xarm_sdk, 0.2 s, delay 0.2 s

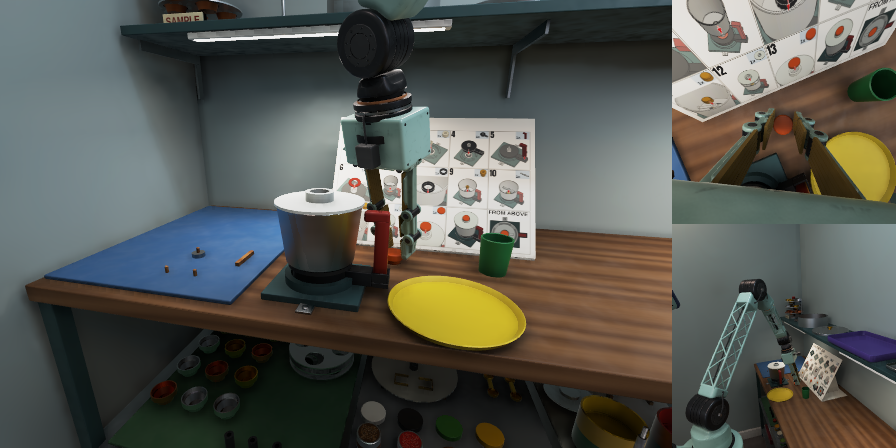R 670 -373 41, -3 -26 -97, -99 14 0, 37. Camera 416 180 266, 55 -78 -30, -81 -58 1
arm.set_servo_cartesian([670.1, -373.2, 40.8, -180.0, -15.0, -97.9])
arm.set_gripper_position(178)

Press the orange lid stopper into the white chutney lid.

arm.set_servo_cartesian([669.9, -372.3, 49.0, -179.9, -15.0, -98.0])
arm.set_gripper_position(143)
